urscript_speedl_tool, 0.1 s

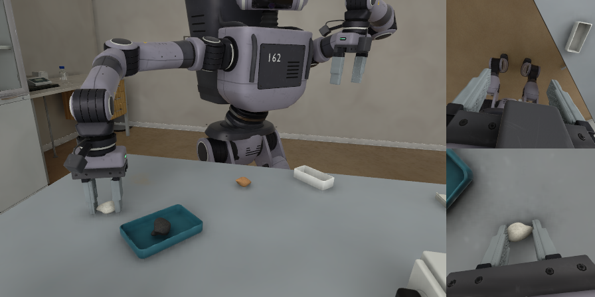R -234 318 513, 0 100 0, -98 0 -18, 38. L 359 81 839, 0 100 0, -82 0 -57, 94. Camera 332, 1 34 94, 100 -3 0

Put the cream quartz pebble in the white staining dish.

speedl(in_tool([0.001, 0.000, -0.075, 0.00, 0.00, 0.00]), a=5) # right
rq_move(255) # right
speedl(in_tool([0.000, 0.000, 0.000, 0.00, 0.00, 0.00]), a=5) # left
rq_move(0) # left
